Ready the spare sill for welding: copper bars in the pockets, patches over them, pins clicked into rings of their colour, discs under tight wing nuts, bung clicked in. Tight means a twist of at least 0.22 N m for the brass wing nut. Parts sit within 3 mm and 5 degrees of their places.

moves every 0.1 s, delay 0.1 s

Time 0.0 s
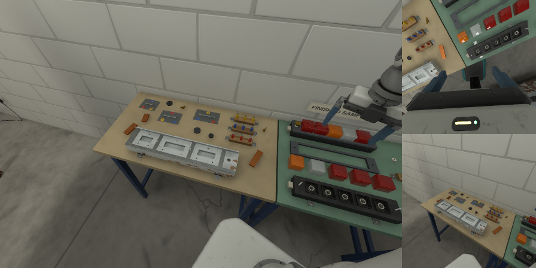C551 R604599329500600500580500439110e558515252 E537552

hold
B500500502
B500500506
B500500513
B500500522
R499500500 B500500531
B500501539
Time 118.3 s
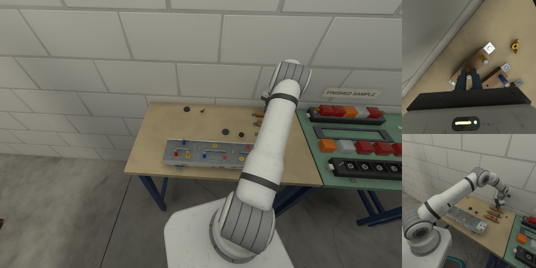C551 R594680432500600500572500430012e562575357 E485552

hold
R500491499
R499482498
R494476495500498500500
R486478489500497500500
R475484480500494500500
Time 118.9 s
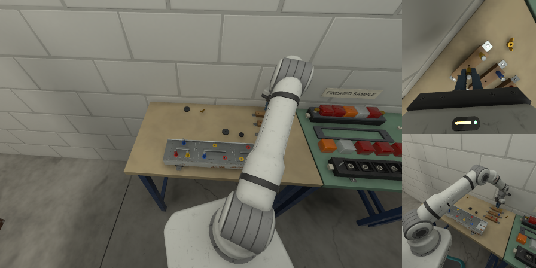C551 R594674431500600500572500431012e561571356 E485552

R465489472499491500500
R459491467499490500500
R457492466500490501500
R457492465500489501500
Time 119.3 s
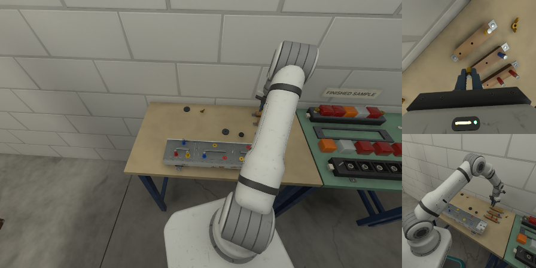C551 R583669423500600500579500438012e553556350 E485552

R458492465499489500500
R457491465499489500500
R457492465500490501500
R457492465500490501500
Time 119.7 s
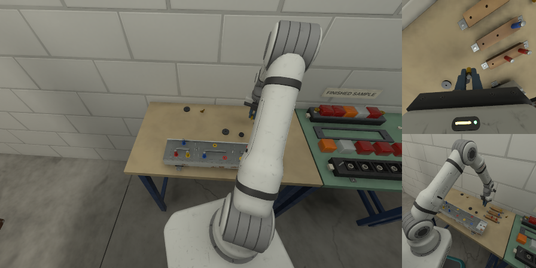C552 R563665406500600500588500453012e544543341 E485552

R457492466499490500500
R457491466499489500500
R457492466500489500500
R458492465500489501500
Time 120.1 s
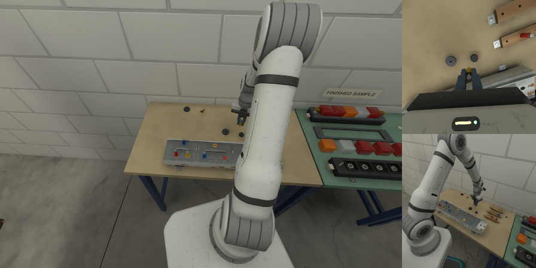C552 R545662392500600500594500466012e534533331 E485552

R458492465499489501500
R458492466499490501500
R459493467500490500500
R464498471500491500500
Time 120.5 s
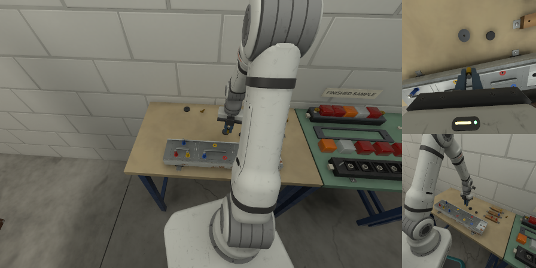C551 R529659380500600500598500480012e525526321 E485552

R471505477500492500500
R481510485499495501500
R490511492
R496508497
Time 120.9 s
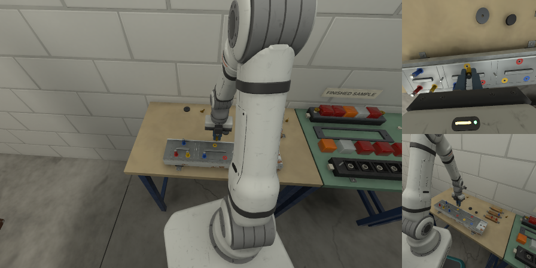C551 R515660368500600500600500492012e520524317 E485552

hold
hold
hold
hold
hold
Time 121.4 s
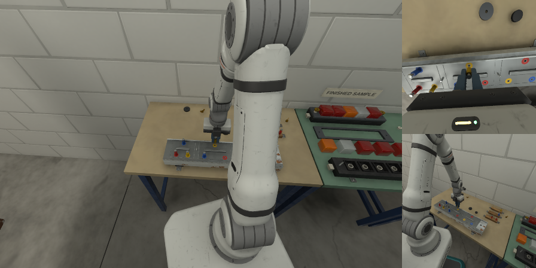C551 R514662367500600499600500492012e519524318 E485552

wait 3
R500505499
R500510499
R500512499
R500510500
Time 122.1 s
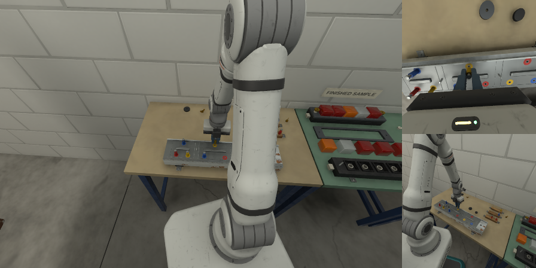C551 R514664367500600500600500492012e519525320 E485552

R500509500
R500509500
R500511500
R500511500
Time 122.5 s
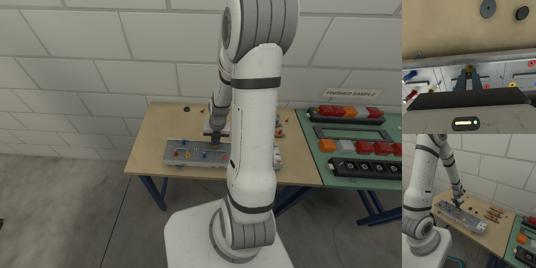C551 R513668367500600500600500492012e519527323 E485552

hold
hold
R500502500
R500499500
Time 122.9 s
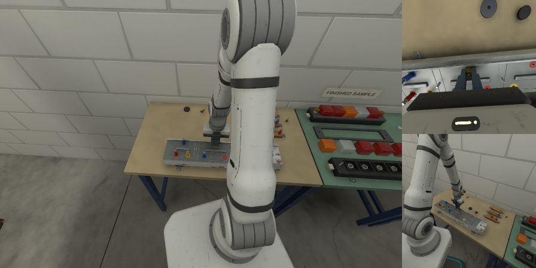C551 R513669367500600500600500492012e518528324 E485552

R500498500
hold
hold
R500500500
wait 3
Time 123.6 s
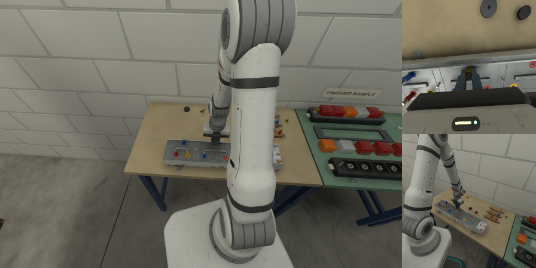C551 R513669367500600500600500492012e518528324 E485552

R500500500500500500510
hold
hold
hold
hold
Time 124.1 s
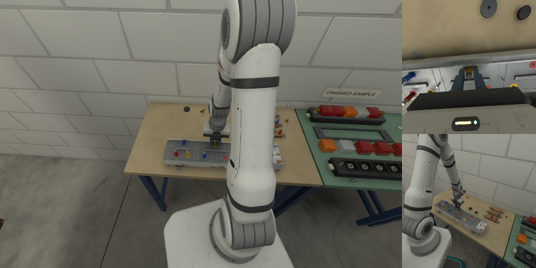C551 R513669367500600500600500492022e518528324 E485552

hold
R500489500
R501479500500501500504
R506474501500502500500
R514478504500503500500
